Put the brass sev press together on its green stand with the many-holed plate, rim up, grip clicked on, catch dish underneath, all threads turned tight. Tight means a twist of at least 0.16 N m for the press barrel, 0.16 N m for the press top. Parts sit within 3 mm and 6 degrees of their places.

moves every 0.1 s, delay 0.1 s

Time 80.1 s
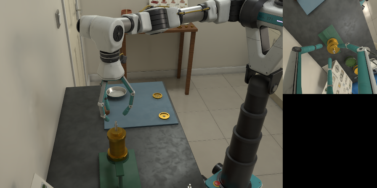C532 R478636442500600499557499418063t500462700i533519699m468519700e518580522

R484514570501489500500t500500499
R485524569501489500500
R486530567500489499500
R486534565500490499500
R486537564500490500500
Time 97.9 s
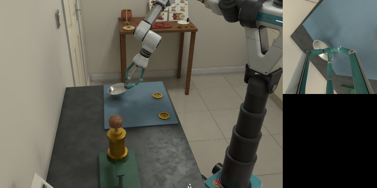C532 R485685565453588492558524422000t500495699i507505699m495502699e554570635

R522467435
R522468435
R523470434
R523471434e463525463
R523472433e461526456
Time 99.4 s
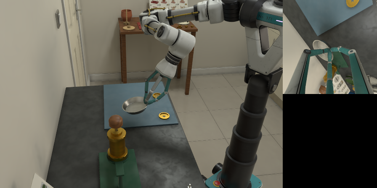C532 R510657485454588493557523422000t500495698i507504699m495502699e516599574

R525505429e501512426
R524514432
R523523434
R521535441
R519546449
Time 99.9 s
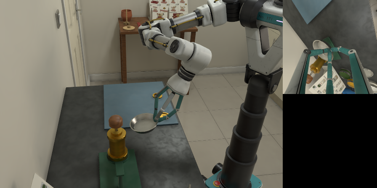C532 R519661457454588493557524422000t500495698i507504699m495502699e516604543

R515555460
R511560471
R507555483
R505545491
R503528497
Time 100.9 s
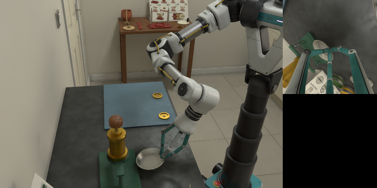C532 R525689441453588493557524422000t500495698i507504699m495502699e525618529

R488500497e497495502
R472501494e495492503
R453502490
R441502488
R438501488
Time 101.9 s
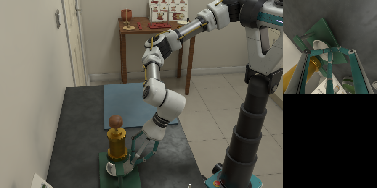C532 R495693435454588493557524422000t500495698i507504699m495502699e523614529

R499512499t500503499i496498499m504498499
Rt500499500i501500500m499500500
Rt500498500i501500500m499500500
Rt500498500i501501500m498501500
Rt500498500i502501500
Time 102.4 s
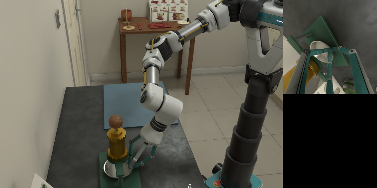C532 R494697435453588492558524422003t500493699i509505699m494502699e524616528

Rt500494500i505503500m494504500
Rt500491500i506503500m492505500
Rt500493501i504502500
Rt500496501m497503500
hold
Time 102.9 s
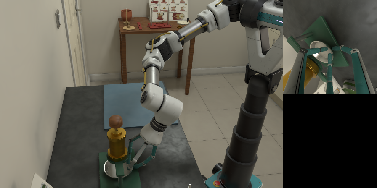C532 R494697435453588492558524422021t500484699i515509699m485507699e524616528

hold
R505487501
R510476501t500497500i502501500m497501500
R520467503t500491500i507504500m493504500
R531465505t500487500i512507500m488507500
R543463507t500484500i514508500m486508500
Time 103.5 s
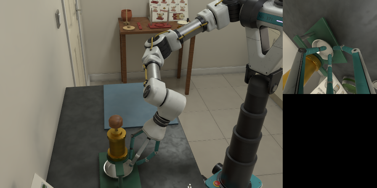C532 R496692435453588492558523422028t500479700i517510699m482510699e523614529

R551463508i510506500m490506500e496489499
R550468508
R543475506
R528485504
R515492502
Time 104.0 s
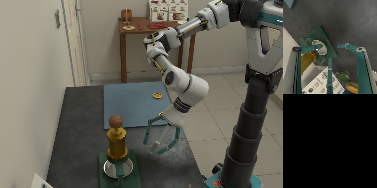C532 R515678438453588492558523422060t500463700i531518699m469518699e522611529

hold
hold
hold
hold
hold
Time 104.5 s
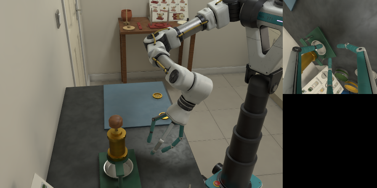C532 R517677439453588492558524422060t500463700i531518699m469518699e522611529

hold
hold
hold
hold
hold
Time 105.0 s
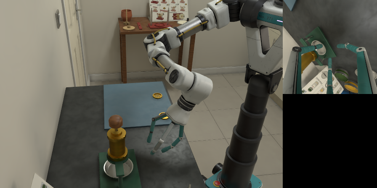C532 R517677439453588492558524422060t500463700i531518699m469518699e522611529

done
